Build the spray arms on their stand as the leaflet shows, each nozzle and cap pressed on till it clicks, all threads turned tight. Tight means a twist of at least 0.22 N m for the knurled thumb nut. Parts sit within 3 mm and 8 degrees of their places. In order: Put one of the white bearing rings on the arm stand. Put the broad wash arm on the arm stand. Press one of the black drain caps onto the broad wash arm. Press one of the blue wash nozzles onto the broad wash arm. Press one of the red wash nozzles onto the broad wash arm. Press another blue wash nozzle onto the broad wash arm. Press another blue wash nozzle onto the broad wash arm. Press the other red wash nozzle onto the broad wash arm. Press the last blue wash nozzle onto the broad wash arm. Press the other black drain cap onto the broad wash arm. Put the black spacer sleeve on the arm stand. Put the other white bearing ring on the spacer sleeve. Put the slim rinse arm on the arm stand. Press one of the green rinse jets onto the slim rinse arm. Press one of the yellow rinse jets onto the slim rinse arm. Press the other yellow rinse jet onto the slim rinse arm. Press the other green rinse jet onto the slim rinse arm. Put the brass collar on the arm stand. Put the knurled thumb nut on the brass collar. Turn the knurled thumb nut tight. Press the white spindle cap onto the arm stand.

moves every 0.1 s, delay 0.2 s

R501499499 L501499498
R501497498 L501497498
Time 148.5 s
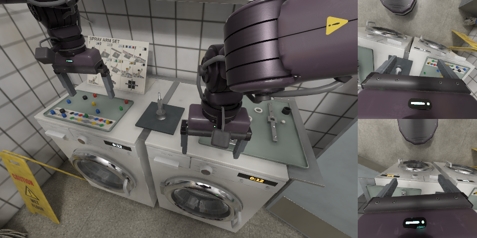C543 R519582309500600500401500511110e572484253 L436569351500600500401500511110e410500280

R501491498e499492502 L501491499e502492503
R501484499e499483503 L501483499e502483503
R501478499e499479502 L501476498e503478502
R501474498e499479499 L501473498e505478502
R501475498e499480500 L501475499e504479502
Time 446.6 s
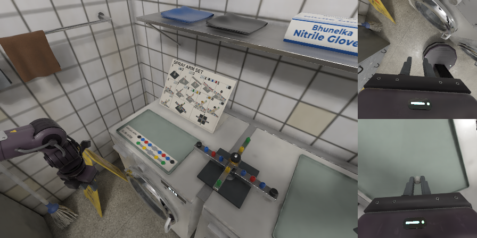C543 R637646286500600500409501460017e631555216 L417652318501600499599499484030e374551267

R454486527
R455486529
R455486529e497494545 Le502500502
R455486530e494492547 Le502500502
R456486531e490488548
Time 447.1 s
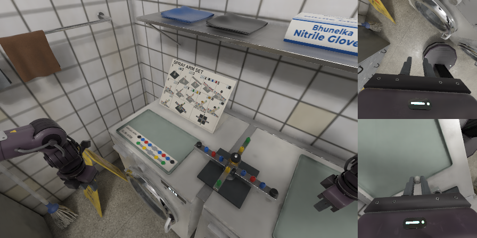C543 R611639300500600500409500460017e632554232 L417652318501600499599499484030e375551267

R456487530e486483549
R457485530e480477550
R457486530e475473549
R456486531e470469546
R457487531e466473543
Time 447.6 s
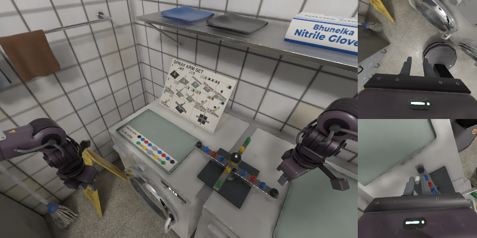C543 R587631317500600500409500460017e626546258 L417651318501600499599499484030e374552266

R457487530e465482539
R458488529e462484536
R462492526e463487531
R474498518e473494521
R487504509
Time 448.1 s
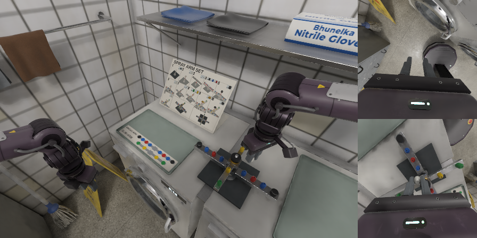C543 R563625335500600500409500460017e608532280 L417652318501600499599499484030e375552266

R496504502
hold
hold
hold
R500500499
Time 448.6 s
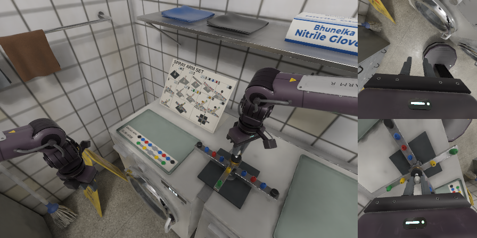C543 R555625340500600500409500460017e600531286 L417651318501600499599499484030e375552266

hold
R502500499
R503500498
hold
hold
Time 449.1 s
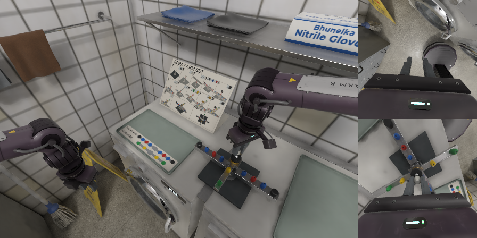C543 R555625340500600500409500459017e600531286 L417652318501600499599499484030e375552266

hold
R501500499
R501504498
R502508497
R502509498
R501508499
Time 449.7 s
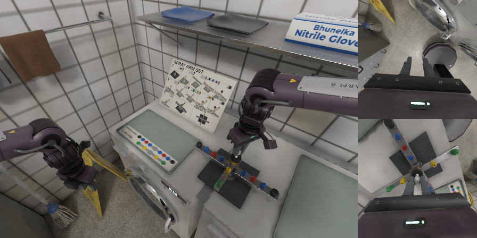C543 R555626340500600500409500460017e601532286 L417652318501600499599499484030e375552266

R500508499
R501509498
R501508498
R501508497
hold
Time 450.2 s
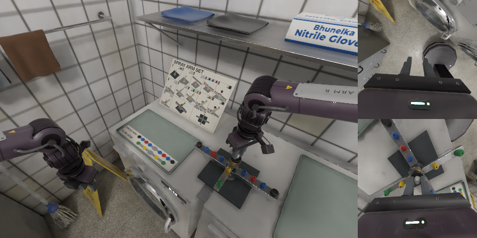C543 R555631340500600500409500460017e601534287 L417652318501600499599499484030e375552266

hold
hold
R501505497
R501502498499500500515
hold
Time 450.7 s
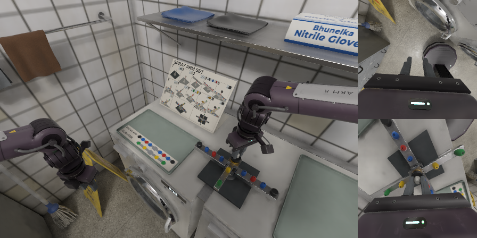C543 R556631341500600501408500460017e601534288 L417652318501600499599499484030e375552267

R501501498
hold
hold
hold
R501498498
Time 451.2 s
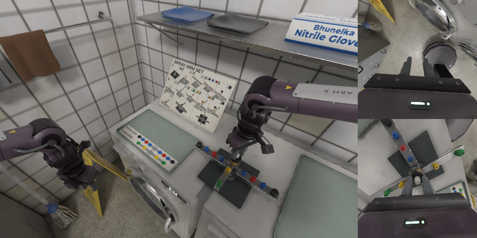C543 R555631340500600500408500460031e600534287 L417652318501600499599499484030e375552266

R501492496
R503486493
R509484482
R515486469500500500513
R519488460
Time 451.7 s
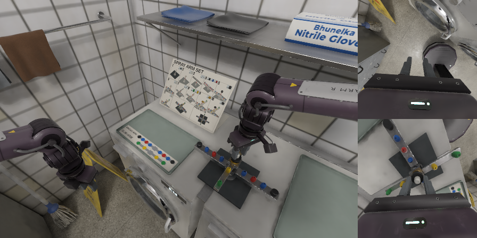C543 R556627338500600500408500460032e602533286 L417652318501600499599499484030e375552266

R521490455e529497467
R521491454e529500464
R521492454e527503462
R521493455e524505461
R519493457
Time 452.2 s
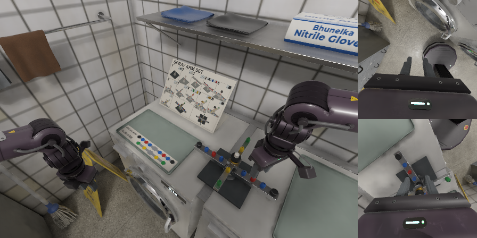C543 R566622316500600501409500460045e617532269 L417652318501600499599499484030e374552266

R516495465
R511497475
R506499487
hold
hold
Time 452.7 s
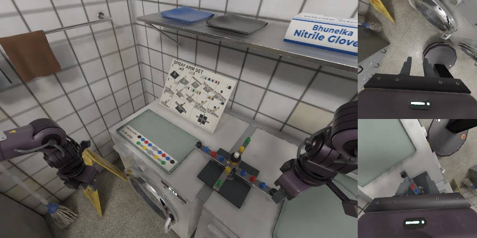C543 R575619298500600500409500460045e627537250 L417651318501600499599499484030e374552267

hold
hold
hold
hold
R500499499
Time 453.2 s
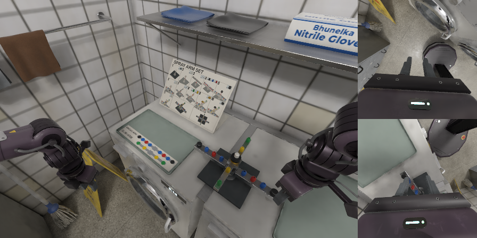C543 R575619297500600500408500460045e628537249 L417652318501600499599499484030e375552267

hold
hold
hold
hold
hold
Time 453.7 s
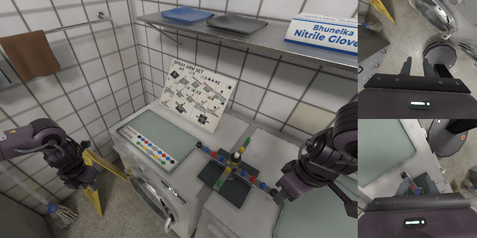C543 R575619297500600500408500460045e628537249 L417652318501600499599499484030e375552267

hold
hold
hold
hold
hold
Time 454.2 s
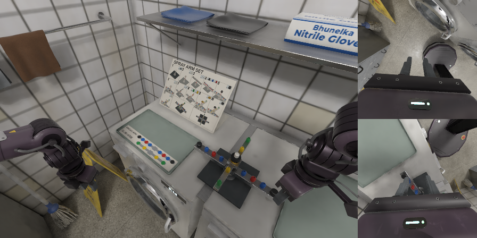C543 R575619297500600500408500460045e628537249 L417652318501600499599499484030e375552267

done
